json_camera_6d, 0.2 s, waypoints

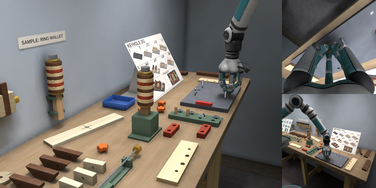R 407 -20 1347, 0 95 32, -90 -14 42, 5, tips 0 -10 146, 10 -3 145, 6 9 147, -6 9 147, -10 -3 147. Base. Camera 1309, -1 -95 -32
{"arm": {"position": [0.407, -0.020, 1.347], "rotation": [-0.445, 0.288, -0.848, -0.896, -0.138, 0.423], "gripper": 0.005, "thumb": [0.000, -0.010, 0.146], "index": [0.010, -0.003, 0.145], "middle": [0.006, 0.009, 0.147], "ring": [-0.006, 0.009, 0.147], "little": [-0.010, -0.003, 0.147]}, "base": [0.000, 0.000, 0.000]}

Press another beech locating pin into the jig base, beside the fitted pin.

{"arm": {"position": [0.408, -0.008, 1.351], "rotation": [-0.445, 0.288, -0.848, -0.895, -0.138, 0.423], "gripper": 0.036, "thumb": [0.000, 0.017, 0.125], "index": [-0.025, 0.009, 0.110], "middle": [-0.018, -0.025, 0.108], "ring": [0.017, -0.025, 0.109], "little": [0.028, 0.010, 0.109]}, "base": [0.000, 0.000, 0.000]}
